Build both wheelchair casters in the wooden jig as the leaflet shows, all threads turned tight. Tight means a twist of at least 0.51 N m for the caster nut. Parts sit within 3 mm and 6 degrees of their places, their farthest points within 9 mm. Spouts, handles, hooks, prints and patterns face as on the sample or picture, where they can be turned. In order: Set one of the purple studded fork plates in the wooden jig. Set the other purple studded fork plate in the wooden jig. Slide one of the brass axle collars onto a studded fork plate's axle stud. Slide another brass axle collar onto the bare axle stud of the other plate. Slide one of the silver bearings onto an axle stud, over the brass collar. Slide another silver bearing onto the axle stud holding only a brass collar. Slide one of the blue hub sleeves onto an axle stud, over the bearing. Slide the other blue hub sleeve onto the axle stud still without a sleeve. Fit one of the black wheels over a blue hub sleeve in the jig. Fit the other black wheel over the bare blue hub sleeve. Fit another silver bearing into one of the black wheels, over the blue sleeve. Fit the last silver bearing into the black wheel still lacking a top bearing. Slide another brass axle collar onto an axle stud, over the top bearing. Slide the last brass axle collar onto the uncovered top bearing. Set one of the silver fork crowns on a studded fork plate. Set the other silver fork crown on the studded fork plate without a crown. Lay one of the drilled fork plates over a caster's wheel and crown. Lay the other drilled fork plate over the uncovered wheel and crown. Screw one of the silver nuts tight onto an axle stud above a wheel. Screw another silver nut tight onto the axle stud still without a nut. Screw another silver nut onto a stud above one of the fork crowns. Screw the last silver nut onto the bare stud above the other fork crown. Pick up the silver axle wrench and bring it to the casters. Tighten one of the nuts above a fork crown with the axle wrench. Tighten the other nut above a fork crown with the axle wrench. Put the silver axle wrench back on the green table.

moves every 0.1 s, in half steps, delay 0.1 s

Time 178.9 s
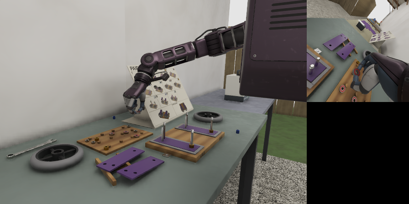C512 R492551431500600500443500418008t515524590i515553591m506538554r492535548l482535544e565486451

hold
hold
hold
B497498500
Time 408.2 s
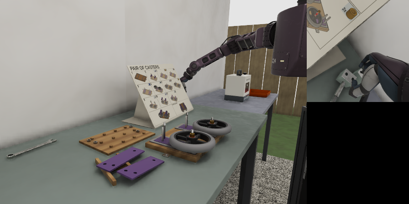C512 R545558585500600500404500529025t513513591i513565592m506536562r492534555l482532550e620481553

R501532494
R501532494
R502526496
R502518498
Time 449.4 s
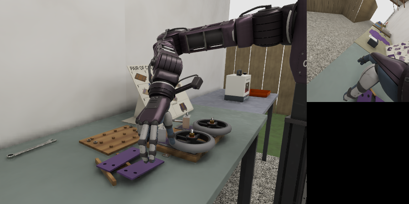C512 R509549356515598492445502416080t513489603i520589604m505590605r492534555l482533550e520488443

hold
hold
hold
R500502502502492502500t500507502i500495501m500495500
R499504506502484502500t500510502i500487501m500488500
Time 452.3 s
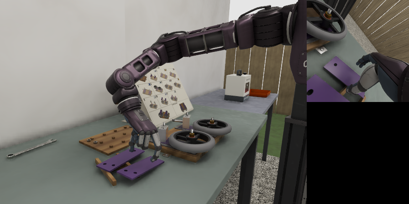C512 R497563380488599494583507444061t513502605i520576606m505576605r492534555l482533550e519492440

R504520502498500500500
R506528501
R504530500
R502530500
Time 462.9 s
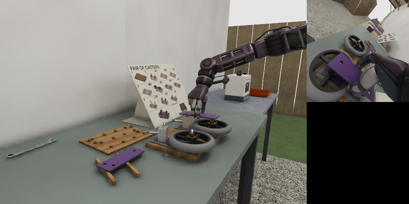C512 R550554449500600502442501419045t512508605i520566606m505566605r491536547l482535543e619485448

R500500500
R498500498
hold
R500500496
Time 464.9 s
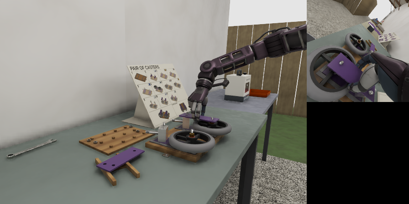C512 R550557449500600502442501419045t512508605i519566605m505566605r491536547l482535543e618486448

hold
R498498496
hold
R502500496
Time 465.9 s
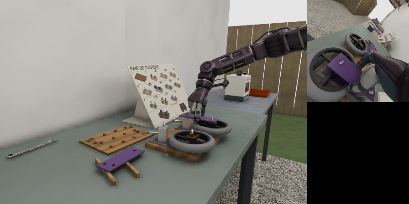C512 R550557449499600502442501419046t512508605i519566605m505566605r491536547l482535543e618487448

Rt500497500i500503500m500503500
Rt500496500i500505500m500505500
Rt500494500i500509500m500510500r500499504l500499503
R500498498t501497500m500507500r500499503
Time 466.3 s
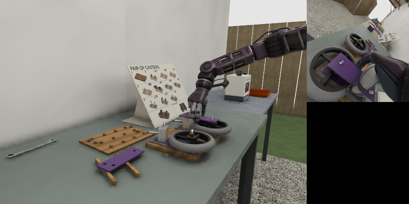C512 R550557449500600502442501419053t512504605i519570605m505570605r491536547l482535543e618487448

Rt501499500i500504500r500498506l500498505
Rr500500503l500499502
R500498498t500501500r500501503
R500496498r500500502l501500501
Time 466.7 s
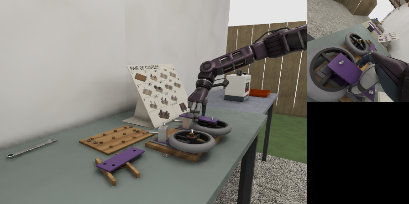C512 R550557449500600502442501419061t513502605i519576605m505576605r491535552l481533547e618487448

R500492498r500500502l501500502
R500490498
R500488498r500499501
R502488498l500500501
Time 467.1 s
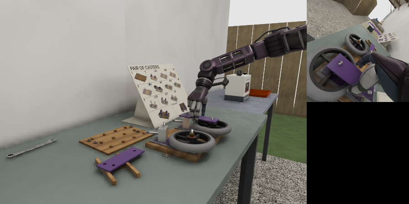C512 R550556449500600502442501419061t513502605i519576605m505576605r491535554l482533549e618486448

R502490498l500500501
Rr500500501
hold
hold
R500490498i501501500m500501500
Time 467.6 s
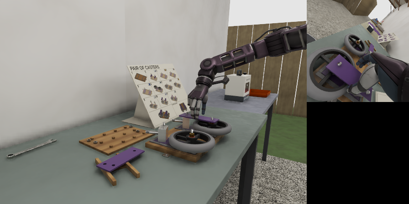C512 R550554449499600502442501419061t513502605i519576605m505576605r491534556l482533550e619486448

R500478496
R499456492500496500500
R496440482500490500500
R490442461500476500500
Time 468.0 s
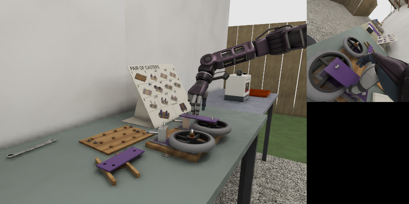C512 R550548448499600502443501418062t513502605i520576606m505577605r491534556l482533550e620484448

R482460437500462498500
R477480418500450498500
R474496410500446500500e443504491
R477508422498454500500e447504489
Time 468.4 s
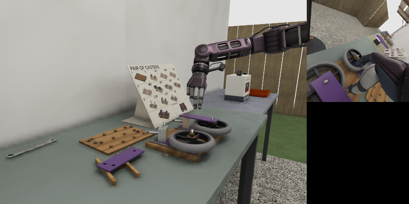C512 R546541435499600502469502405062t513502605i520576606m505577605r491534556l482533550e616484447

R483510441498464500500e455510488
R493508468500480498500
R499504488
hold
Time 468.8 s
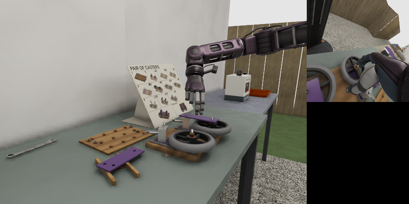C512 R543543425500600501490501400062t513502605i520577606m505577605r491534556l482533550e607485445

hold
hold
B501498503
B504491513
B508480527
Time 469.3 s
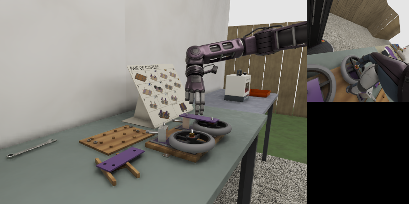C512 R542543425500600501490501400062t513502605i520577606m505577605r491534556l482533550e606485445

B512470540
R496504504498500500500 B516463551
B520457561
B522452568
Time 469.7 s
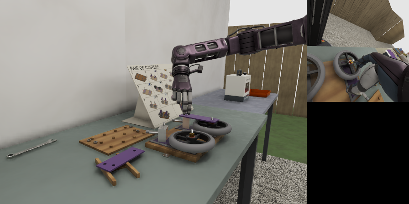C512 R526543426499600501504501400062t513502605i520576606m505577605r491534556l482533550e582485456

B523449571
B524449572
B524450571
B522454566
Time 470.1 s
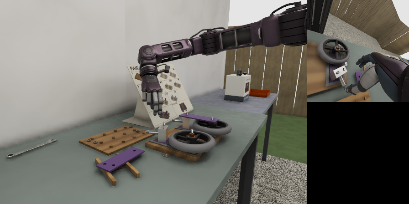C512 R502543422499600500523500403062t513502605i520577606m505577605r491534556l482533550e555485462

B519459559
B515465549
B511473537
B507483524
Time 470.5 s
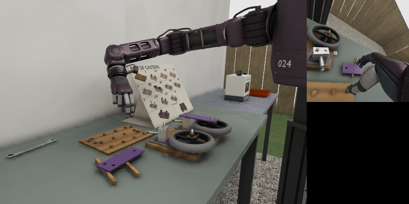C512 R478544413499600500542500409062t513502605i520577606m505577605r491534556l482533550e521485463

B503493510
hold
hold
hold
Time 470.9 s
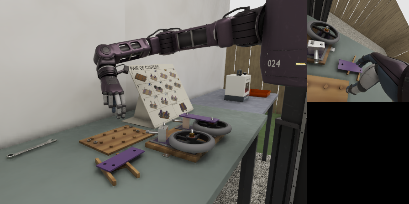C512 R475543412499600500544501410062t513502605i520577606m505577605r491534556l482533550e518485463

hold
hold
hold
hold
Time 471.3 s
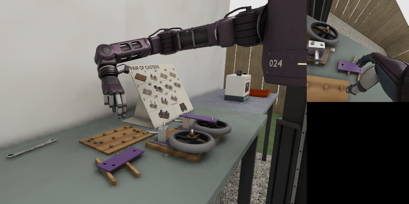C512 R475543412499600500544500410062t513502605i520577606m505577605r491534556l482533550e519485463

R505506490500494500500
R508518477500486500500
R514536459500472500500
R521550442500462500500
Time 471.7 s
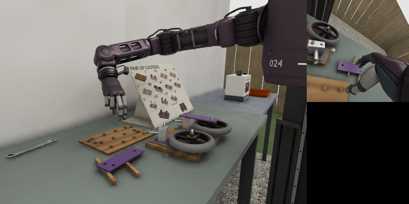C512 R476545410499600500548500412062t513502605i520577606m505577605r491534556l482533550e517486461

R524558432500454500500e460522437
R526560429500452500500e458510430
R522554436500458500500e462508429
R518542450500468500500e473506442
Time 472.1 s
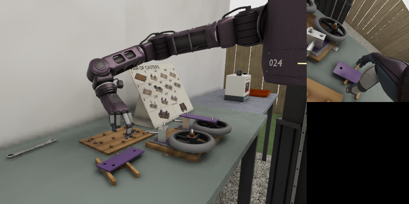C512 R480557397500600500573500431062t513502605i520577606m505577605r491534556l482533550e509490449

R512522473500480500500
R507506489
hold
R502498500
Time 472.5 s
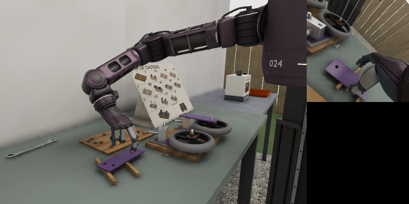C512 R482563390500600500583500444062t513502605i520577606m505577605r491534556l482533550e506491441

hold
R502502498
R502506498
R502512498
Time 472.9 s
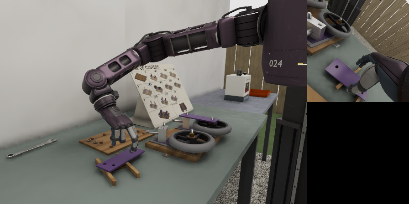C512 R482563390500600500583500444062t513502605i520576606m505577605r491534556l482533550e506492441

R502522500500502500500
R502528500
R502530500
R502526498
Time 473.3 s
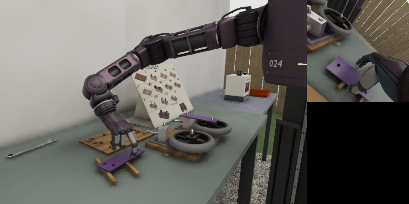C512 R482567390500600500582500443062t513502605i520577606m505577605r491534556l482533550e506494440

R502518498
R502508498
R502502500
hold
